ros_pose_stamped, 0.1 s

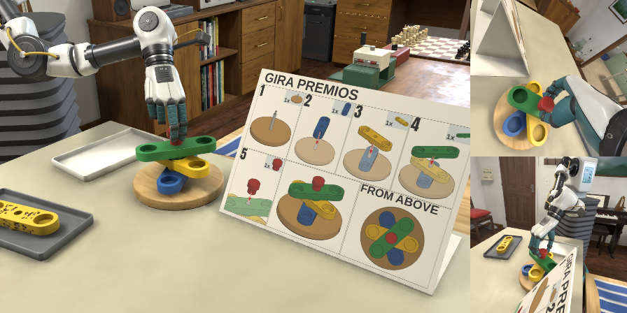R 495 -543 135, 1 1 -100, 18 -98 -1, 30, tips 16 24 124, 23 69 125, 6 69 125, -10 42 56, -22 41 51. Base. Camera 531 -1498 544, 8 89 -44, 100 -9 0
pose: {position: {x: 0.4953, y: -0.5429, z: 0.1347}, orientation: {x: -0.996, y: -0.091, z: -0.005, w: 0.003}}
gripper: {position: 0.0299}
thumb: {thumb_x: 0.0156, thumb_y: 0.0242, thumb_z: 0.1242}
index: {index_x: 0.0235, index_y: 0.0689, index_z: 0.1253}
middle: {middle_x: 0.0057, middle_y: 0.0692, middle_z: 0.1254}
ring: {ring_x: -0.0103, ring_y: 0.0418, ring_z: 0.0562}
little: {little_x: -0.0217, little_y: 0.0414, little_z: 0.0510}
base: {forward: 0.0000, left: 0.0000, turn_left: 0.000}

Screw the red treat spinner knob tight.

pose: {position: {x: 0.4947, y: -0.5429, z: 0.1344}, orientation: {x: -0.993, y: 0.121, z: 0.001, w: -0.001}}
gripper: {position: 0.0154}
thumb: {thumb_x: 0.0168, thumb_y: 0.0443, thumb_z: 0.1185}
index: {index_x: 0.0221, index_y: 0.0583, index_z: 0.1225}
middle: {middle_x: 0.0059, middle_y: 0.0602, middle_z: 0.1222}
ring: {ring_x: -0.0101, ring_y: 0.0417, ring_z: 0.0562}
little: {little_x: -0.0213, little_y: 0.0414, little_z: 0.0509}
